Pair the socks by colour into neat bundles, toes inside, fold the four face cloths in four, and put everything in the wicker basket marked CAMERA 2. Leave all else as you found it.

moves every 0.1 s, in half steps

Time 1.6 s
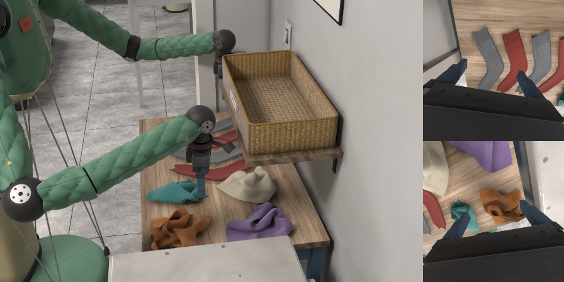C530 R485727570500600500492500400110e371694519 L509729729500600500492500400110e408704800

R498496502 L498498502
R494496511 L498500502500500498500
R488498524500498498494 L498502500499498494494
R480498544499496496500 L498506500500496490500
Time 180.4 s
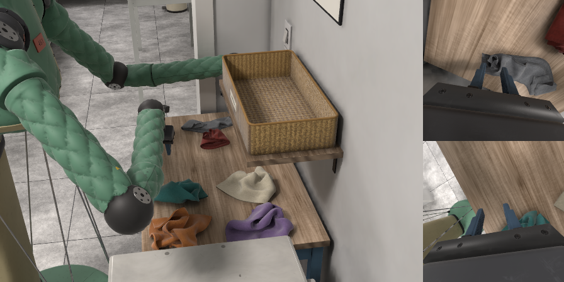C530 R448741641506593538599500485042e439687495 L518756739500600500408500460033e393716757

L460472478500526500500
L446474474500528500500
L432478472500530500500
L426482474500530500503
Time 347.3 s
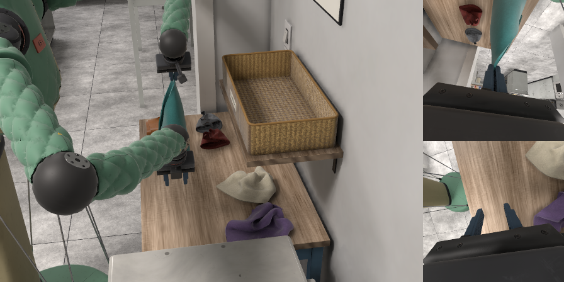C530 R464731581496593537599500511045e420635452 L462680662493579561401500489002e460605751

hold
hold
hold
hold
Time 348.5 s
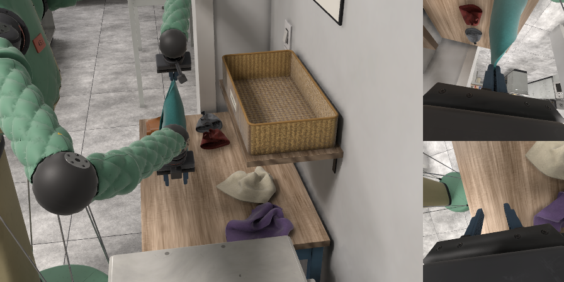C530 R464731581496593537599500511045e420635452 L462680662493579561401500489002e460605751

hold
hold
hold
hold
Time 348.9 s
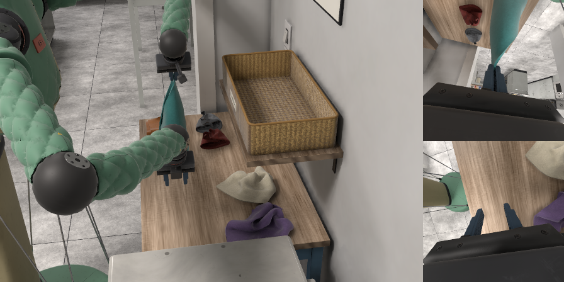C530 R464731581496593537599500511045e420635452 L462680662493579561401500489002e460605751

hold
hold
hold
hold
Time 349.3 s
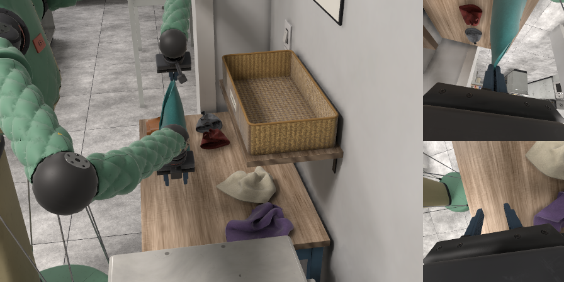C530 R464731581496593537599500511045e420635452 L462680662493579561401500489002e460605751

hold
hold
hold
hold
hold
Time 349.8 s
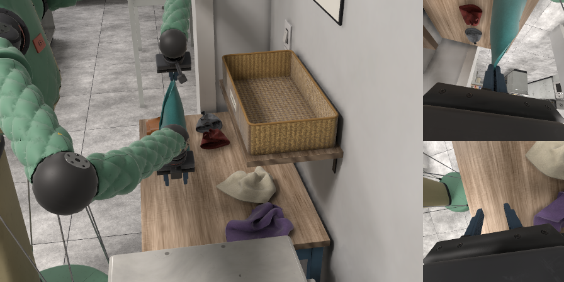C530 R464731581496593537599500511045e420635452 L462680662493579561401500489002e460605751

hold
hold
hold
hold
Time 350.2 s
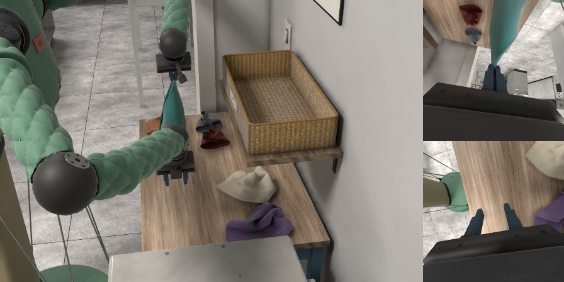C530 R464731581496593537599500511045e420635452 L462680662493579561401500489002e460605751

hold
hold
hold
hold
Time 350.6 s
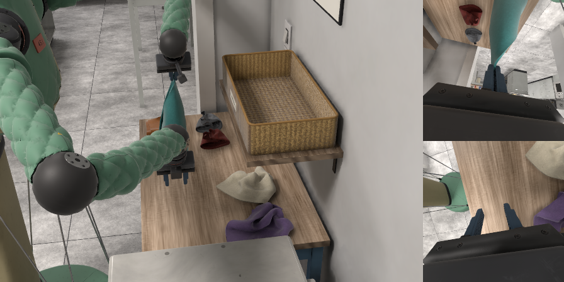C530 R464731581496593537599500511045e420635452 L462680662493579561401500489002e460605751

hold
hold
hold
hold
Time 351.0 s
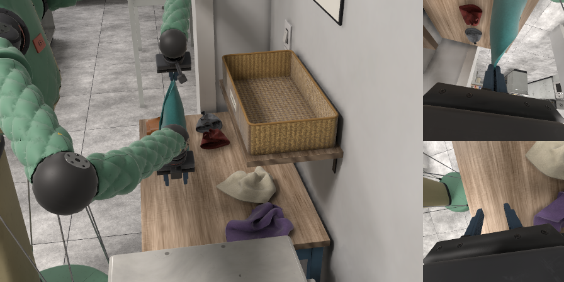C530 R464731581496593537599500511045e420635452 L462680662493579561401500489002e460605751

hold
hold
hold
hold
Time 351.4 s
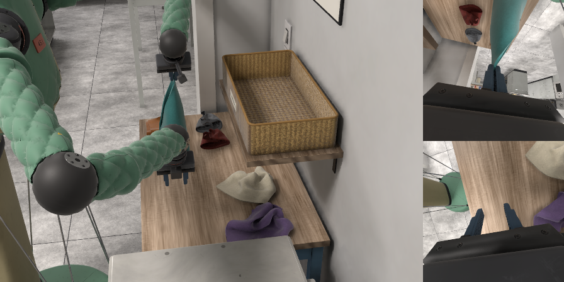C530 R464731581496593537599500511045e420635452 L462680662493579561401500489002e460605751

hold
hold
R496496504502504498500 L498498498500496500500e504496492
R496494508506506498500 L498498494500490500500e508480480
R494490512510510496500 L498496490500484500500e510468474
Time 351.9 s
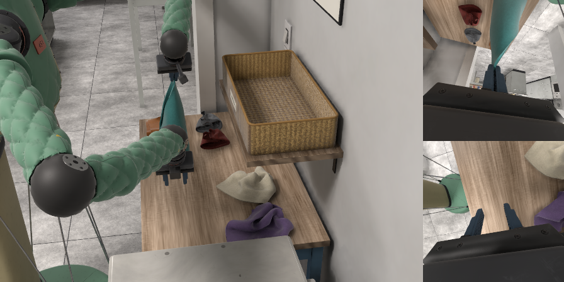C530 R463731581497592539600499509045e419636451 L462681662491579561401500485002e460603749

R494488516514514494500 L500496486500480500500e510456472
R492492518516516494500 L498500484500478500500e510456470
R494488520516516494500 L498496484500476500500e508452470
R494486520514516494500 L500494484500476500500e508450468
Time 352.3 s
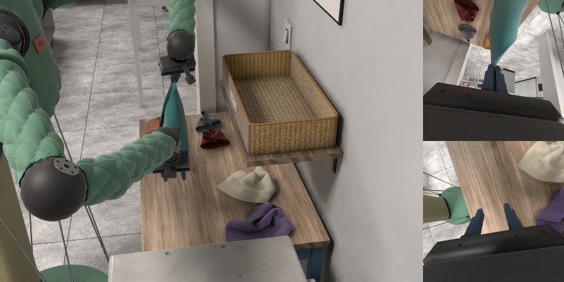C530 R463729585506587549600495497045e415636449 L463680658482579559404500470002e462593743

R492492520514516496500 L500498486500476500500e508464466
R492488520514516496500 L500498484498476500500e506480478
R492488518516518494497 L498498484498476500500e506502486
R494488518516518494500 L500498486500476500500
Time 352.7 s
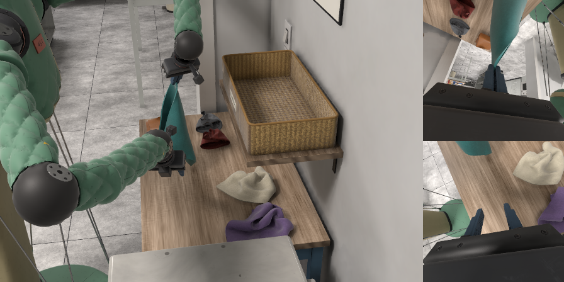C530 R462727588515581556598493484045e411638447 L463680654471579555411500454002e463587739

R492490518514516494500 L500498486500478500500
R492490520514516494500 L500498484500478500500
R492490518514516494500 L498498484500476498500
R494490518516516494500 L498498484500476498500
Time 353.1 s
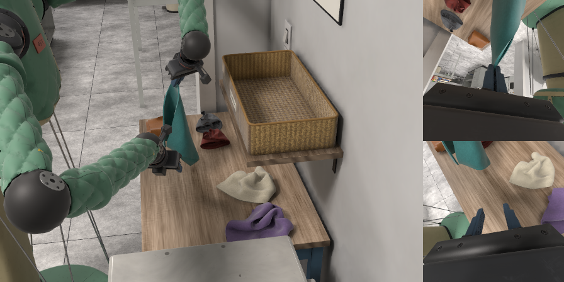C530 R461726592526574562595491471042e407642446 L464680651463579549420500440002e463589739

R492490518516516494500 L500496484500476500500
R492490520516516494500 L500496484500476500500
R492488520514516494500 L500498486498478500500
R492490520514516494500 L500498486498476500500
